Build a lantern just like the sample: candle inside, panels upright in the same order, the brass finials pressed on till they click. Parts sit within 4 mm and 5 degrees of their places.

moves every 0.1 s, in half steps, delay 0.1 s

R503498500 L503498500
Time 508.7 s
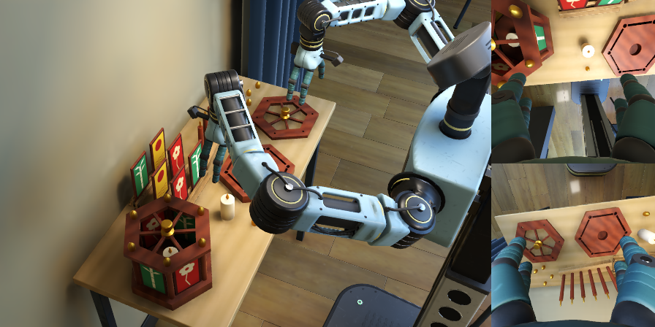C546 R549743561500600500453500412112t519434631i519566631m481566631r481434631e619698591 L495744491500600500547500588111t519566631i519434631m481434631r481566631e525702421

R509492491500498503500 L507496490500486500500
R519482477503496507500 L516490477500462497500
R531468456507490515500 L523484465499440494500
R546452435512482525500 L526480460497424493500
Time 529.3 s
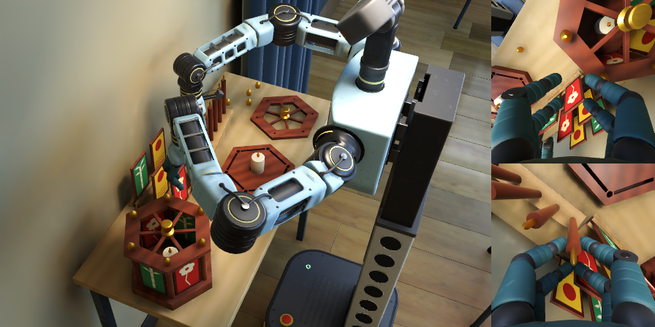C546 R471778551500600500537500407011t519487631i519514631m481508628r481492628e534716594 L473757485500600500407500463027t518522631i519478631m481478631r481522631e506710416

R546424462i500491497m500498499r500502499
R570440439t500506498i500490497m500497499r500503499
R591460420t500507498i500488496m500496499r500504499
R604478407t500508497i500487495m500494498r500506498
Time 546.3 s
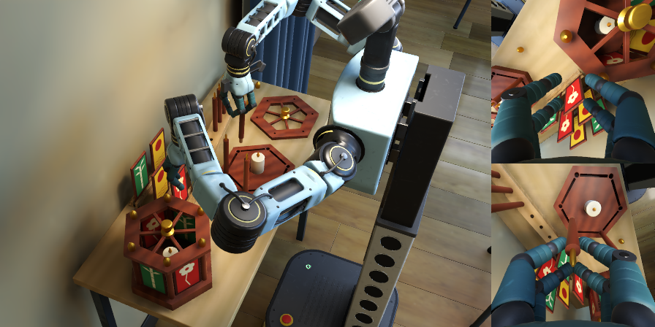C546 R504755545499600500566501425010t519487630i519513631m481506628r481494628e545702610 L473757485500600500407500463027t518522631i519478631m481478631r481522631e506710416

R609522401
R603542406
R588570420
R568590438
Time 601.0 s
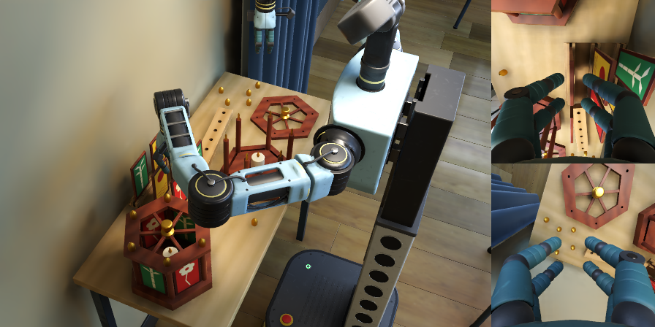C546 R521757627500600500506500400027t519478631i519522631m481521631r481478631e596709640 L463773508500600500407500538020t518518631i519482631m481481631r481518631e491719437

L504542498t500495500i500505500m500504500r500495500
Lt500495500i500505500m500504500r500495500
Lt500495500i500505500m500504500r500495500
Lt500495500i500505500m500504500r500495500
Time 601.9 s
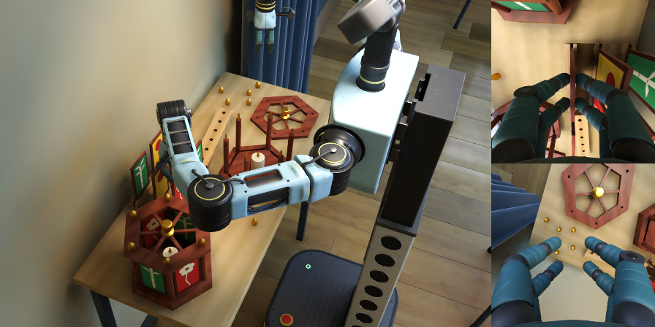C546 R521757627500600500506500400027t519478631i519522631m481521631r481478631e596709640 L464781508500600500407500538003t518509631i519490631m481490632r481509632e491722437

L503500500t500467475i500546457m500543459r500456457
L503488500t500468476r500456458
L503468500m500542461
L509446494500502500500r500457459
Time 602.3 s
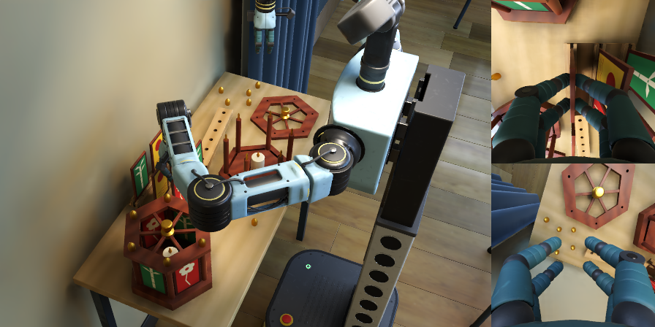C546 R521757627500600500506500400027t519478631i519522631m481521631r481478631e596709640 L464780508500600500407500538000t518507630i519492631m481492630r481507630e491722437

L522428486500506500500
L550428474500518500500
L585438459500532500500
L617456455500550500500
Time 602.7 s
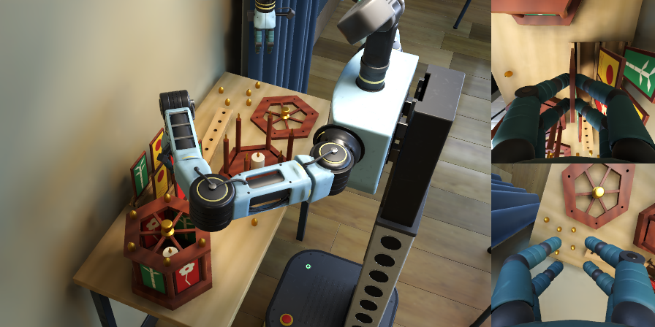C546 R521757627500600500506500400027t519478631i519522631m481521631r481478631e596709640 L467771506500600500409500542000t518506630i519492631m481492630r481507630e492719435

L639472459500564500500
L652484472498574499500
L657494493498582499500e513492482
L655500516500584497500
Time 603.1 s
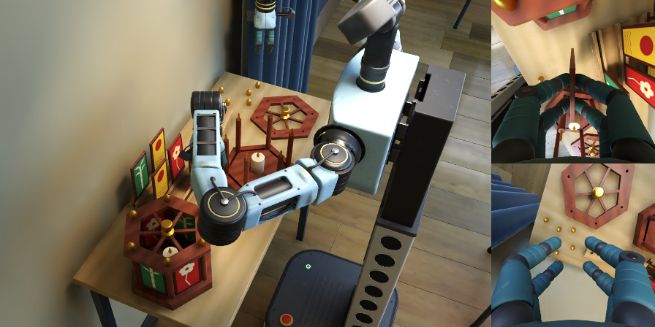C546 R521757627500600500506500400027t519478631i519522631m481521631r481478631e596709640 L487766500499600500427499569000t518506630i519492631m481492630r481507630e498718425

L650506540500584497500
L644512560500580497500
L632520576500572497500
L611528576500556497500
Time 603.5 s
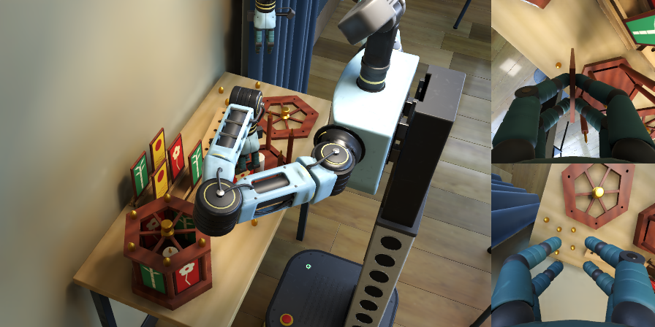C546 R521757627500600500506500400027t519478631i519522631m481521631r481478631e596709640 L509767506499600500462500593000t518506630i519492631m481492630r481507630e495717430

L581536562500538497500
L553536540501522498500
L529528521501512498500t500469478m500542460
hold
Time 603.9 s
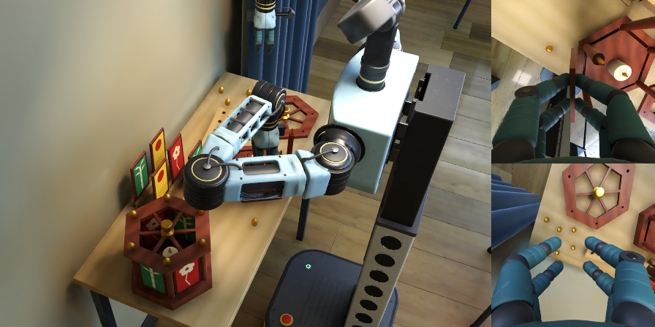C546 R521757628500600500506500400027t519478631i519522631m481521631r481478631e596709640 L522772516499600499482501598000t518506630i519492631m481492630r481507630e488718447

hold
hold
L503500500
hold
hold
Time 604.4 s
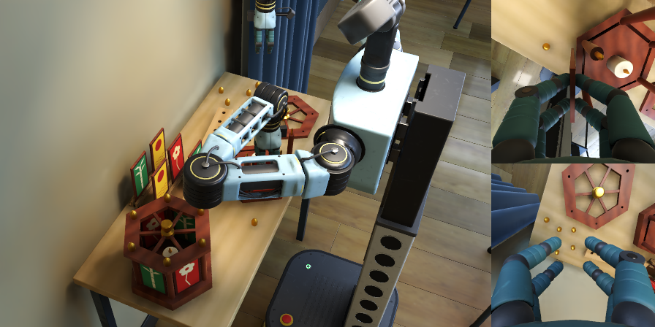C546 R521757628500600500506500400027t519478631i519522631m481521631r481478631e596709640 L523773516500600500484500599000t518507630i519492631m481492630r481507630e488719449

hold
hold
hold
L500500497
hold
L501500496
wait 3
L499500509
L497502518e496494519
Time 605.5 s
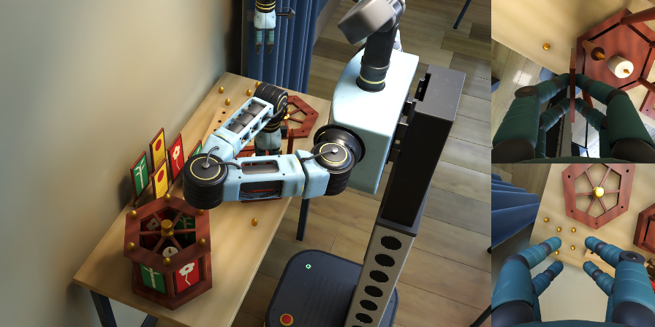C546 R521757627500600500506500400027t519478631i519522631m481521631r481478631e596709640 L523773516500600500484500599000t518507630i519492631m481492630r481507630e488719448

L496502527
L497502525
L499500519
hold
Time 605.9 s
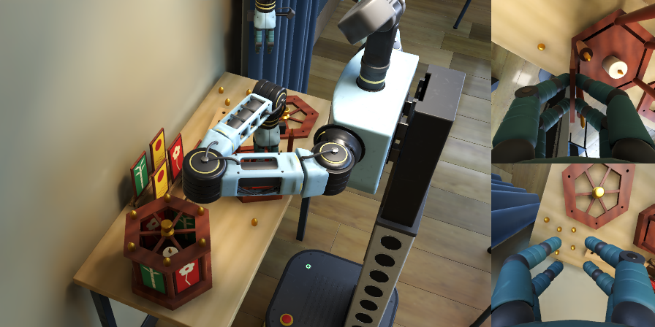C546 R521757628500600500506500400027t519478631i519522631m481521631r481478631e596709640 L522774520500600500484500599000t518507630i519492631m481492630r481507630e487718452

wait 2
Lm500543459r500457458
hold
L501500498
L500500503500502500500
L500502507
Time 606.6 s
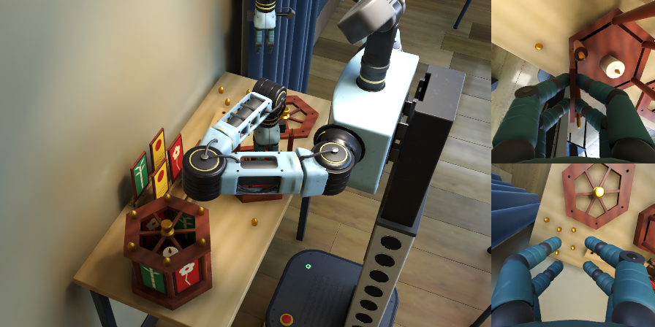C546 R521757628500600500506500400027t519478631i519522631m481521631r481478631e596709640 L522774521500600500484500599000t518507630i519492631m481492630r481507630e487718453

L499502512
L499502512
L499504509
L498504506
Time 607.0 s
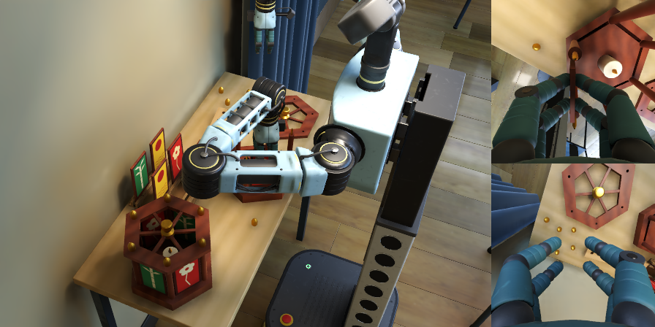C546 R521757628500600500506500400027t519478631i519522631m481521631r481478631e596709640 L522774523500600500485500599000t518507630i519492631m481492630r481507630e487718455

L500508503
L502510501
L501512498
L501512498
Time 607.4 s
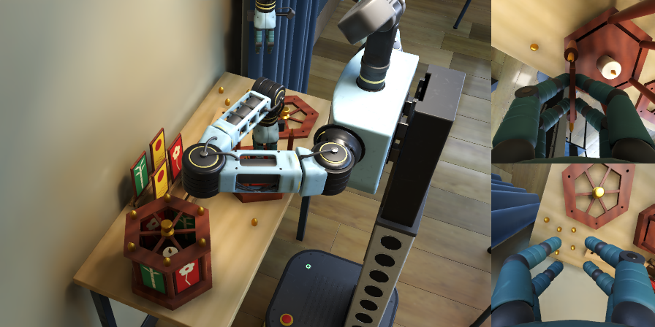C546 R521757628500600500506500400027t519478631i519522631m481521631r481478631e596709640 L521776524500600500485500599000t518507630i519492631m481492630r481507630e487719456

L501514498
L501514498
L501514498t500470479m500543458
L501514498
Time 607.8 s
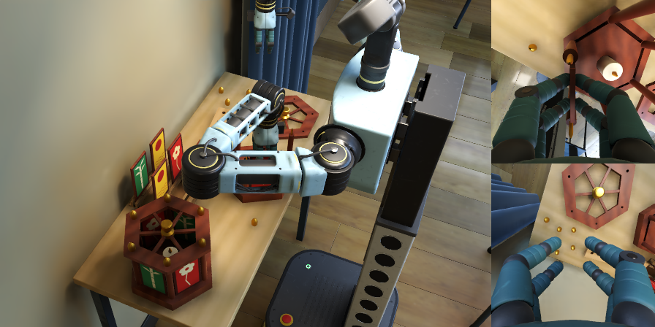C546 R521757628500600500506500400027t519478631i519522631m481521631r481478631e596709640 L521778524500600500485500599000t518507630i519492631m481492630r481507630e486720456

L502514497
L502514497
hold
L501506498
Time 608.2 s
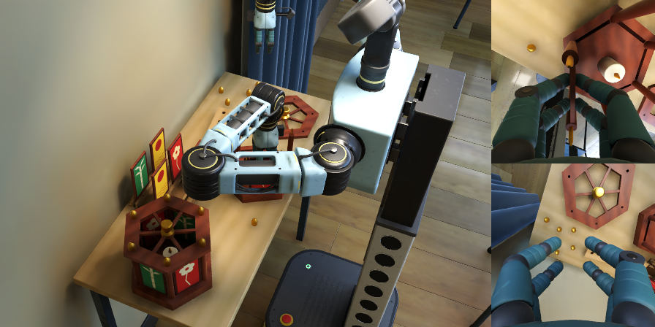C546 R521757628500600500506500400027t519478631i519522631m481521631r481478631e596709640 L521780524500600500485500599000t518507630i519492631m481492630r481507630e486721456

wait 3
Lt500475485i500539468m500538469r500462469
L501502498t500490495i500518491m500517491r500483491
L501500498t500501500i500499500m500499500r500501500
L501496498t500503500i500497500m500497500r500503500
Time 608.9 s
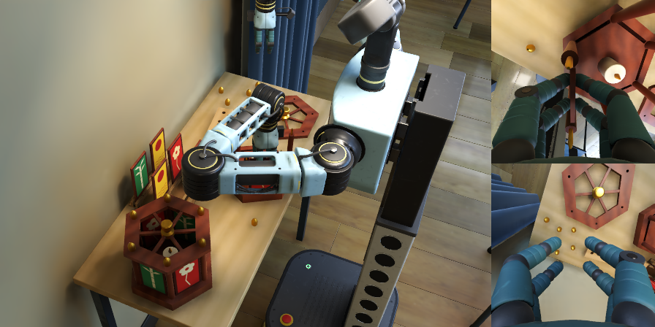C546 R521757628500600500506500400027t519478631i519522631m481521631r481478631e596709640 L521781524500600500485500599000t518507630i519491631m481491630r481507631e486721456

L500474497t500504500i500495500m500495500r500505500
L498446496t500510500i500491500m500490500r500510500
L486418495500506500500t500510500i500491500r500510500
L469406495500516500500t500507500i500494500m500495500r500507500
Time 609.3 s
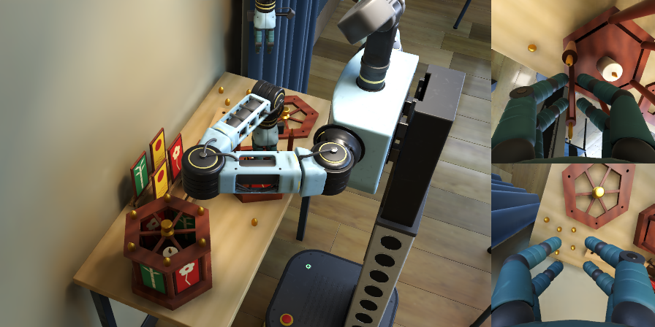C546 R521757628500600500506500400027t519478631i519522631m481521631r481478631e596709640 L521776524500600500485500599013t518515631i519485631m481484631r481514631e486720456

L431416493500536500500r500503500
L396436491500556500500t500504500i500496500m500496500r500505500
L376460489500576500500r500504500
L370480487500588500500
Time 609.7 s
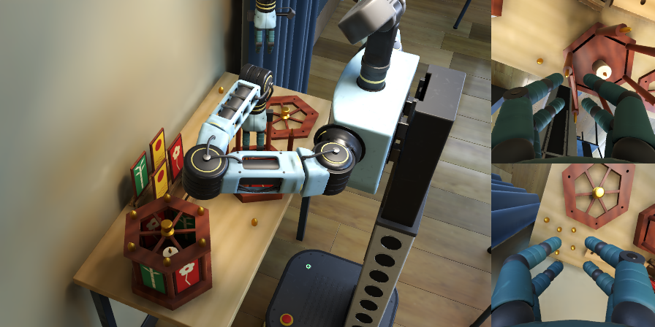C546 R521757628500600500506500400027t519478631i519522631m481521631r481478631e596709640 L511764523500600500504500600025t518521631i519479631m481480631r481521631e487715452

L374494487500594500500
L379504488500596503500
L383510489500596503500e503508485
L388514489500596503500
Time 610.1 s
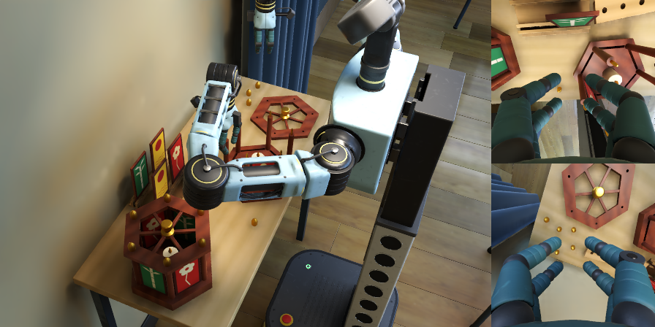C546 R521757627500600500506500400027t519478631i519522631m481521631r481478631e596709640 L492763522501600500550500587029t518523631i519477631m481477631r481523631e488717447

L389516488500598503500
L390516489500598503500
L390518489500598503500
L388518489500598503500
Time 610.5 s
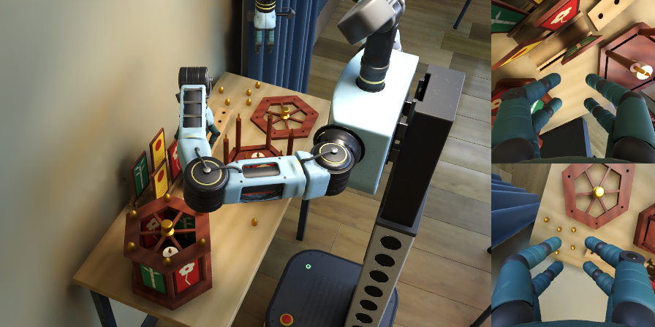C546 R521757627500600500506500400027t519478631i519522631m481521631r481478631e596709640 L475765521501600500586499551029t518523631i519477631m481477631r481523631e488718446

L382520490500598503500
L378520490500596503500
L370522489500594503500
L369522488500588503500
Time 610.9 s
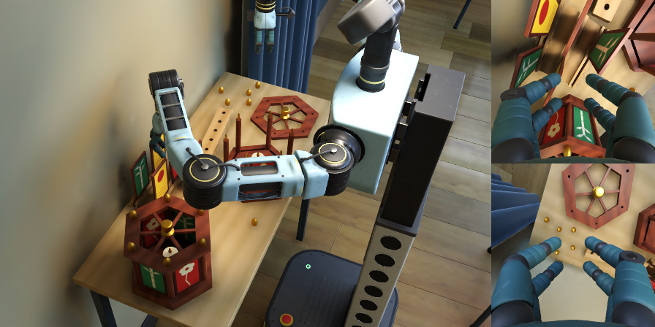C546 R521757627500600500506500400027t519478631i519522631m481521631r481478631e596709640 L457768520501600500600499503029t518523631i519477631m481477631r481523631e488720449

L380520489500572503500
L404516491499554502500
L439510493
L469506495
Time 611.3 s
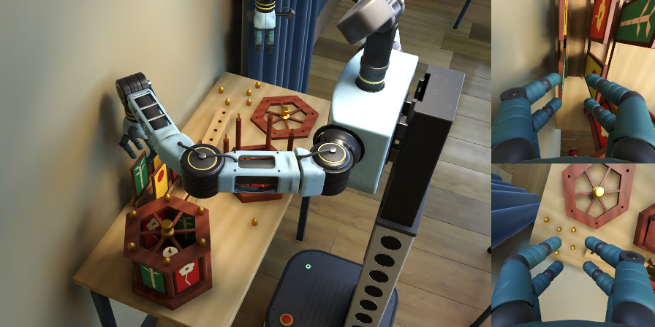C546 R521757627500600500506500400027t519478631i519522631m481521631r481478631e597709640 L439771519501600500594499467029t518523631i519477631m481477631r481523631e486721458

L490502498500506503500
hold
L501500498500502503500
hold
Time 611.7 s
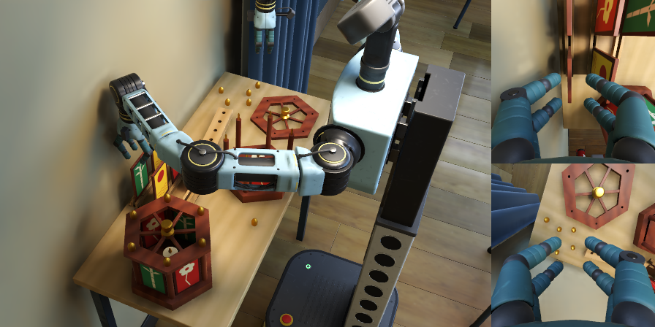C546 R521757627500600500506500400027t519478631i519522631m481521631r481478631e597709640 L436771519501600500593500463029t518523631i519477631m481477631r481523631e486721460

L501500498
L501502498
L497520500
L494538501500500503500t500496501i500505500m500504500r500495500
L494554501502500504500
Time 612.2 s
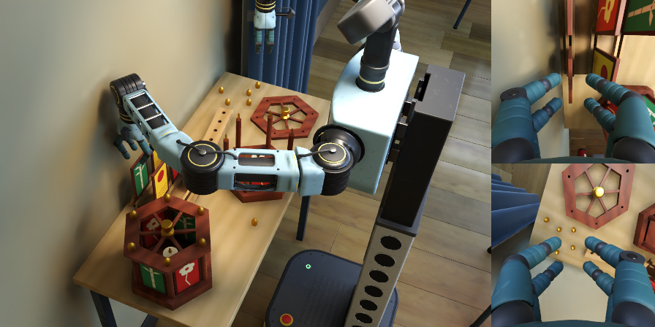C546 R521757627500600500506500400027t519478631i519522631m481521631r481478631e597709640 L436772519500600500593500462029t518523631i519477631m481477631r481523631e486721460

L496556499t500496500i500505500m500504500
L498542499502500504500t500495500i500505500m500504500r500495500
L500526497t500494500i500505500m500504500r500495500
Li500505500m500504500r500495500
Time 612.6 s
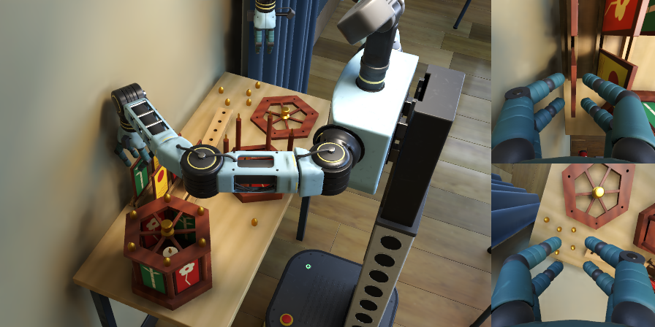C546 R521757627500600500506500400027t519478631i519522631m481521631r481478631e597709640 L435780519498600501593502462019t518518631i519482631m481481631r481518631e486725460

Lt500495500i500505500m500504500r500495500
Lt500494500i500505500m500504500r500495500
Lt500494500i500505500m500504500r500495500
Lt500494500i500505500m500504500r500495500
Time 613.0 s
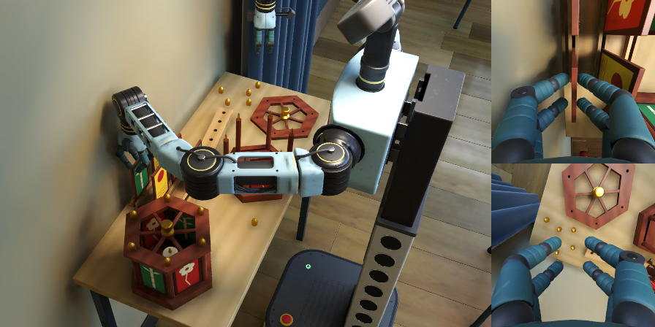C546 R521757627500600500506500400027t519478631i519522631m481521631r481478631e597709640 L435781519498600501592503462007t518511631i519488631m481486631r481512631e486725460

Lt500499499i500501499m500504500r500495500
L503496500t500500499i500501499m500504500r500495500
L503478500t500492497i500511495m500508497r500491496
L501454498t500479489i500531482m500527484r500473483
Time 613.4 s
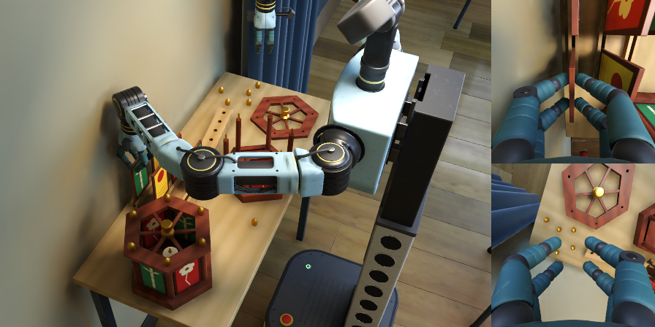C546 R521757627500600500506500400027t519478631i519522631m481521631r481478631e597709640 L435781519498600501592503462004t518509631i519489632m481489631r481508632e486725460

L504416498t500469479i500544464m500541466r500459464
L507382497t500467475i500547457m500544459r500457458
L517360500500496500500m500543460r500458459
L529350501500492500500
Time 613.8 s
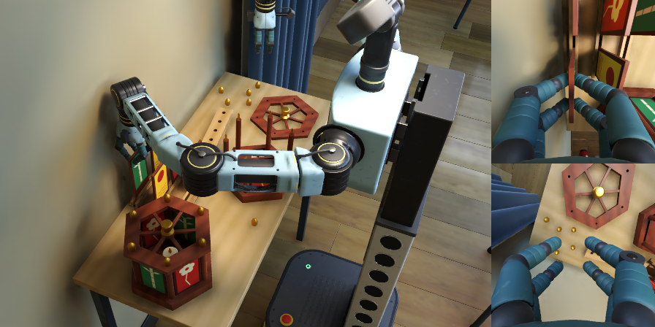C546 R521757627500600500506500400027t519478631i519522631m481521631r481478631e597709640 L435771519497600501592503462000t518506630i519491631m481491630r481506630e486721460

L548352505500484500500
L568360504498474499500
L595380508498460499500e513438482
L618404510500444497500e515436472
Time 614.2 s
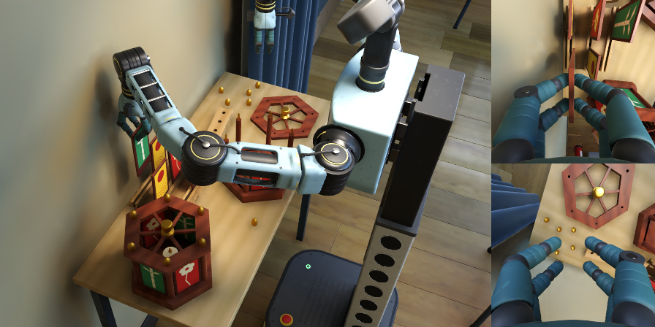C546 R521757627500600500506500400027t519478631i519522631m481521631r481478631e597709640 L440749520497600501595503468000t518506630i519491631m481491630r481506630e487712459

L637436513500428497500e519438462
L650466513501416496500e518454461
L654498513501410496500e515468464
L656522512501408496500
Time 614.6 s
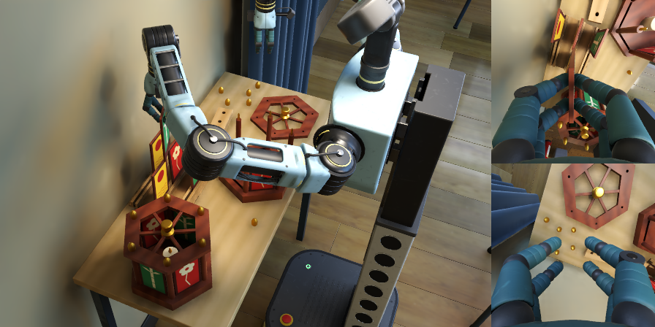C546 R521757627500600500506500400027t519478631i519522631m481521631r481478631e596709640 L459737522497600500600503500000t518506630i519491631m481491630r481506630e489703454

L650548513501414496500
L641572511502424494500
L622596510502440494500t500469477
L604616509502454494500
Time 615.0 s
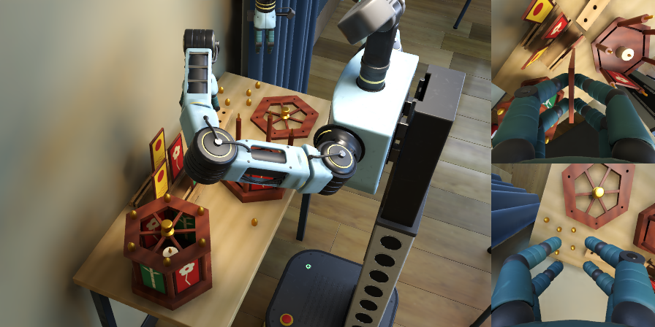C546 R521757627500600500506500400027t519478631i519522631m481521631r481478631e596709640 L481742524497600500590503544000t518506630i519491631m481491630r481506630e491701450

L577634505501468496500
L557640503501480496500
L537624499
L521596498501494498500
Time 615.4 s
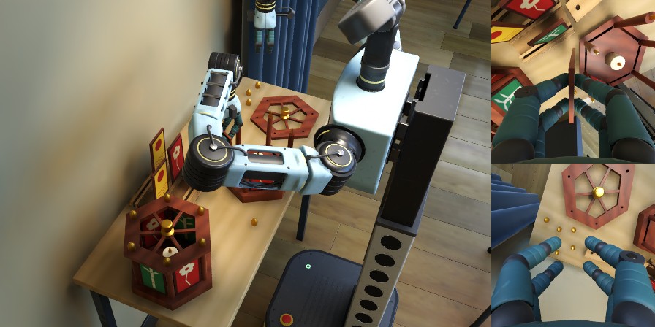C546 R521757628500600500506500400027t519478631i519522631m481521631r481478631e596709640 L495760526499600499579501561000t518506630i519491631m481491630r481506630e489707450

L511560498
L507534497
L504516498
hold
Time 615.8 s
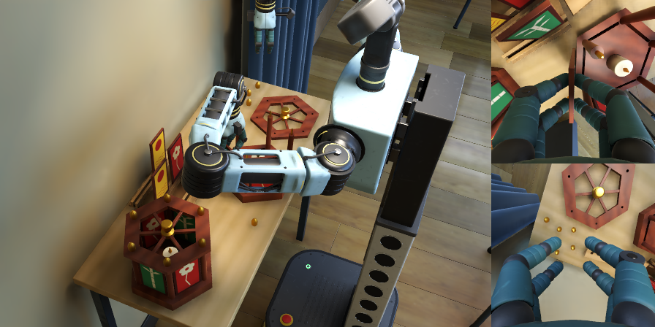C546 R521757627500600500506500400027t519478631i519522631m481521631r481478631e596709640 L497773526500600500578500563000t518506630i519491631m481491630r481506630e488712450

hold
hold
hold
L513500509500500503500
L526502518499500504500
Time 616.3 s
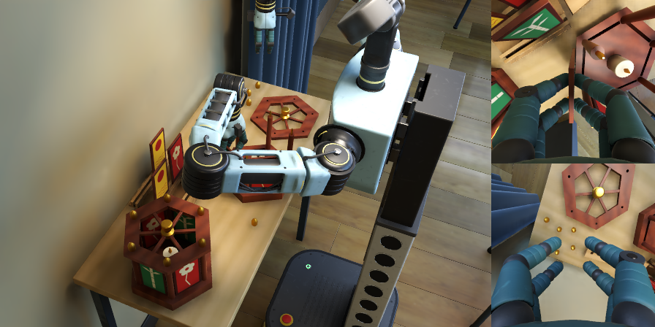C546 R521757628500600500506500400027t519478631i519522631m481521631r481478631e596709640 L497774526500600500577500563000t518506630i519491631m481491630r481506630e488713450

L528502520
hold
hold
hold
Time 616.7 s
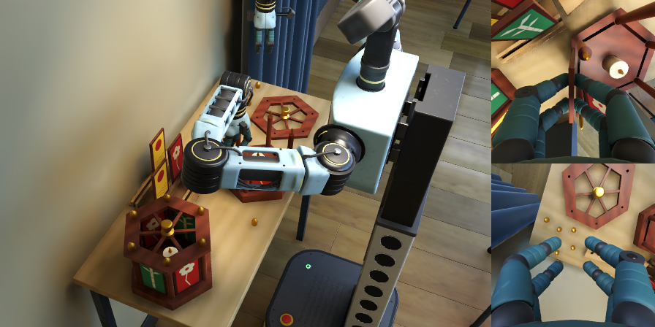C546 R521757628500600500506500400027t519478631i519522631m481521631r481478631e596709640 L500774529498600499577502563000t518506630i519491631m481491630r481506630e487712454

hold
hold
L504500501
L509502504499500502500
